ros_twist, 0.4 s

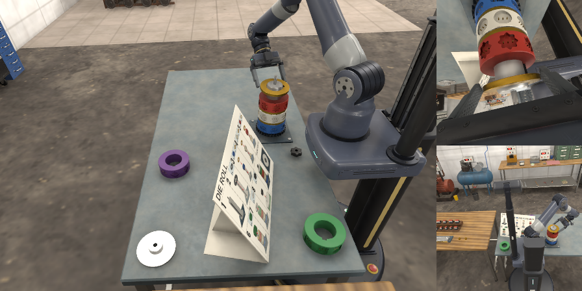R 266 -282 229, -18 72 -67, -96 -26 -2, 107. Base. Camera 495 778 815, 0 -76 -65, -100 3 -4

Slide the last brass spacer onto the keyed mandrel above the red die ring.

twist: {linear: {x: 0.001, y: 0.000, z: -0.020}, angular: {x: 0.05, y: 0.00, z: -0.03}}
gripper: {position: 0.101}
cmd_vel: {linear: {x: 0.000, y: 0.000}, angular: {z: 0.000}}
